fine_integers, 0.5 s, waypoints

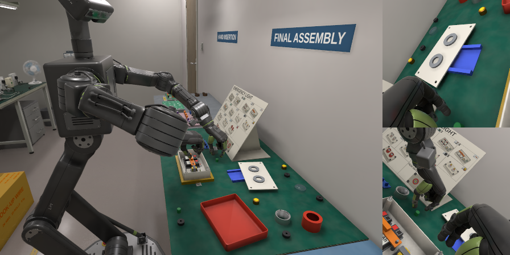R 393 -88 126, 22 20 -95, 89 35 28, 22, tips 15 28 124, 24 66 125, 6 65 125, -10 40 66, -22 39 60. L 531 37 43, -1 0 -100, -76 65 0, 14, tips 15 -26 125, 15 -67 126, 6 -43 74, -10 -40 66, -22 -39 59. Base. Camera 234 -902 564, 17 91 -37, 98 -19 -1
39304,-8775,12569,16948,25174,4564,2217,1536,2836,12395,2386,6560,12511,619,6545,12510,-968,4036,6571,-2152,3867,5969,53067,3673,4251,13171,-28457,0,1371,1475,-2633,12472,1528,-6669,12555,637,-4339,7445,-991,-4008,6590,-2168,-3942,5919,0,0,0

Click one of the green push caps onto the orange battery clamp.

39291,-8809,12567,16949,25174,4569,2223,1546,2819,12398,2384,6566,12509,634,6581,12512,-972,4045,6556,-2112,3915,5929,53018,3735,1624,13168,-28456,-14,1359,1468,-2633,12472,1505,-6709,12559,632,-4332,7447,-1005,-4013,6576,-2140,-3858,5977,-18,-1,1
